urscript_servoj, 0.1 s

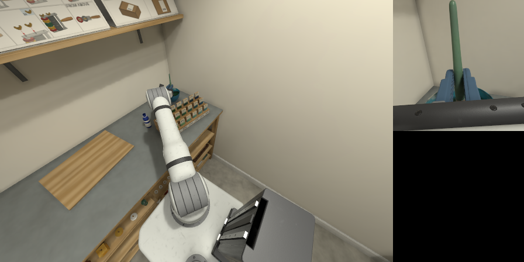R joints 34 70 64 -132 56 -33, 697 -591 993, 31 -95 1, -95 -31 -1, 14. Torso joints 547. Base. Camera -32 87 1574, 37 -53 -76, -82 -57 0
servoj([0.5891, 1.2202, 1.1096, -2.2957, 0.9725, -0.5683])
rq_move(222)
set_torso([0.547])
set_base([0.000, 0.000, 0.0000])

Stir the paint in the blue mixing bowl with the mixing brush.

servoj([0.6158, 1.2222, 1.1053, -2.3189, 0.9584, -0.5558])
rq_move(254)
set_base([0.000, 0.000, 0.0001])
